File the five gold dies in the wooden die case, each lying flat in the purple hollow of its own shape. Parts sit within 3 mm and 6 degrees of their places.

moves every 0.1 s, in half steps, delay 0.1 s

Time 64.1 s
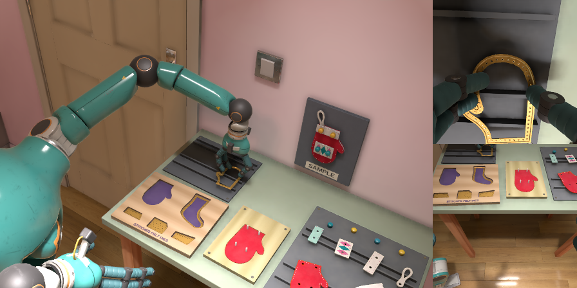C540 R458697387545561566585494448126t500425646i512574647m488574647e409716302 L525759524499600501583501445039t500528645i512478645m488467647e455683543

L500488500
L500496500
hold
hold
L500506500
L500510500
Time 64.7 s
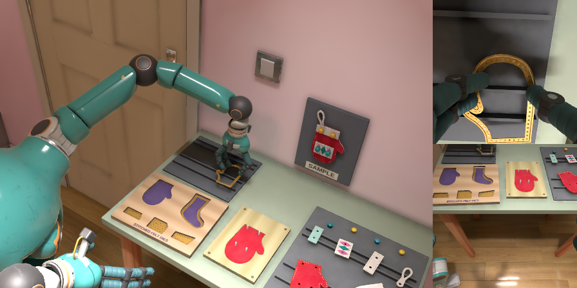C540 R458697387545561566585494448126t500425646i512574647m488574647e409716302 L525758524499600501583501445039t500528645i512478645m488467647e454683543

L500512500
L500512500
L500510500
L500506500
L500504500
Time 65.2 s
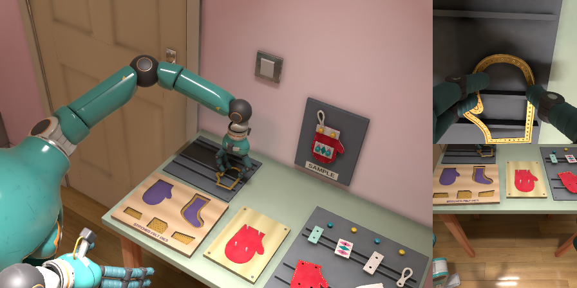C540 R458697387545561566585494448126t500425646i512574647m488574647e409716302 L525760524499600501583501445039t500528645i512478645m488467647e455683543

hold
hold
Lt500492498
Lt500496499i500497501m500508499
Lt500503500i500491502m500502500
Lt500508501i500487502m500498500
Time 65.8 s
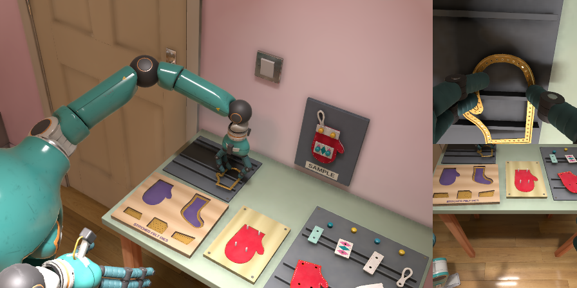C540 R458697387545561566585494448126t500425646i512574647m488574647e409716302 L525761524499600501583501445040t500529645i512477645m488467647e455683543

Lt500508500m500497500
Lt500506500m500496500
Li500497500
Lm500497500
hold
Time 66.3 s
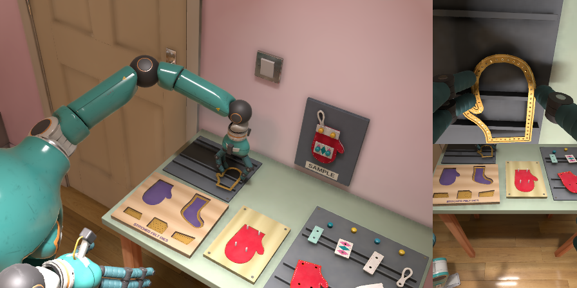C540 R458697387545561566585494448126t500425646i512574647m488574647e409716302 L525761524499600501583501445056t500537645i512465647m488464646e455683543

L500498500
L500494500
L500492500m500501500
L500494500
L500496500
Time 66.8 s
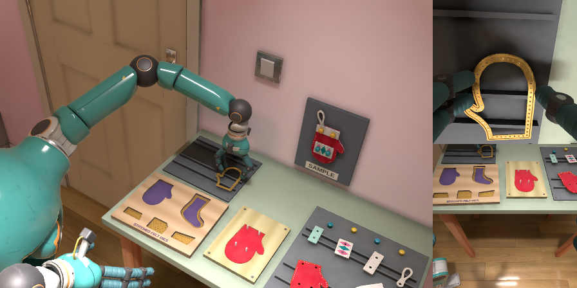C540 R458697387545561566585494448126t500425646i512574647m488574647e409716302 L525760524499600501583501445056t500537645i512465647m488463646e455683543

hold
hold
hold
L498504501
L496508502498498501500
L498508501
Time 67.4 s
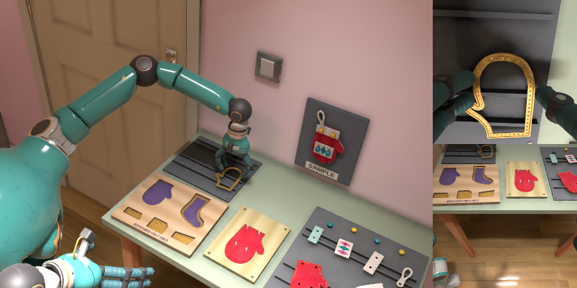C540 R458697387545561566585494448126t500425646i512574647m488574647e409716302 L524760524499600501583501445056t500537645i512465647m488464646e455683543

L500506500500498500500
hold
hold
L500502500
L500504500
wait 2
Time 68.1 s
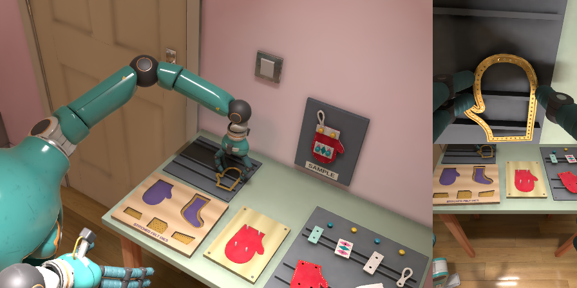C540 R458697386545561566585494448126t500425646i512574647m488574647e409716302 L524761524499600501584501446056t500537645i512465647m488464646e455683543

Lt500492500i500509500m500508500
Lt500498500i500502500m500501500
Lt500495499i500504499m500505500
Lt500493498i500505498m500507499
Lt500489498i500509498m500511499
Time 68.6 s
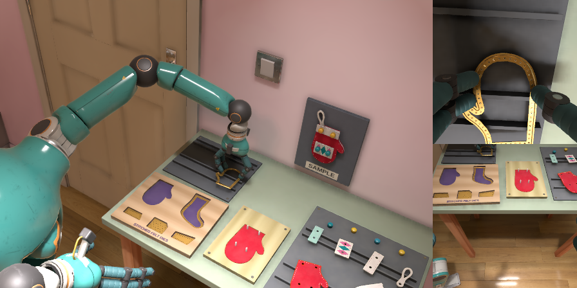C540 R458697387545561566585494448126t500425646i512574647m488574647e409716302 L524761524498600501584502446046t500531644i512470646m488466646e455683543

hold
Lt500492499m500509499
hold
hold
hold
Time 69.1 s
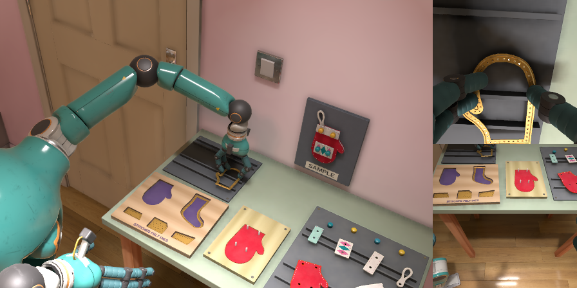C540 R458697386545561566585494448126t500425646i512574647m488574647e409716302 L524761524499600501584501446040t500529645i512477645m488467646e455683543

L500498500
L500492500
L500484500
L500482500
L500490500
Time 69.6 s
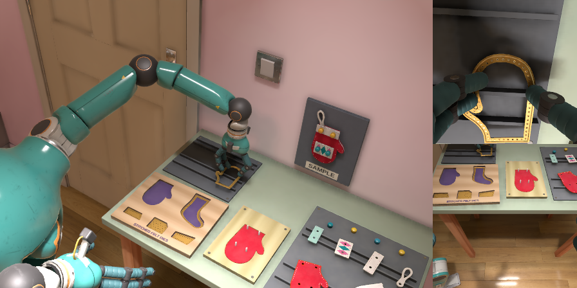C540 R458697387545561566585494448126t500425646i512574647m488574647e409716302 L524758524499600500584501446040t500528645i512477645m488467646e454683543

hold
hold
L500504500
L500510500
L500514500
L500512500
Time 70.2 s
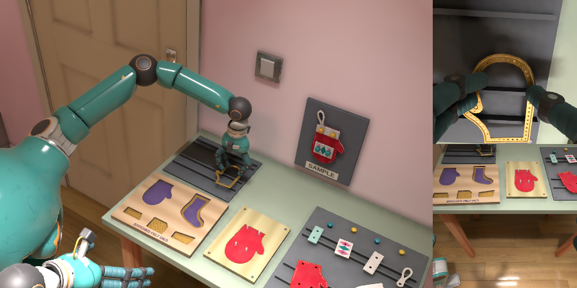C540 R458697387545561566585494448126t500425646i512574647m488574647e409716302 L524759524499600500584501446040t500528645i512477645m488467646e455683543

L500510500
L500508500
hold
hold
L500500500
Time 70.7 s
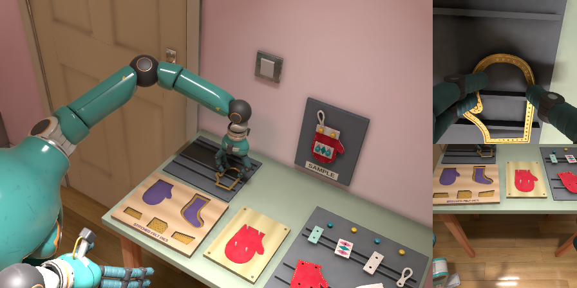C540 R458697386545561566585494448126t500425646i512574647m488574647e409716302 L524761524499600501584501446040t500528645i512477645m488467646e455683543

hold
hold
hold
Lt500494498
Lt500499499i500496501m500506499
Lt500505501i500490502m500501500
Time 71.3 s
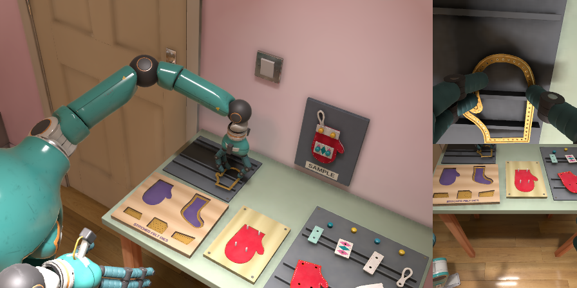C540 R458697387545561566585494448126t500425646i512574647m488574647e409716302 L524761524499600501584501446040t500528645i512477645m488467646e455683543

Lt500508501i500488502m500498500
Lt500508501m500496500
Lt500505500i500495500
Lt500502500
hold
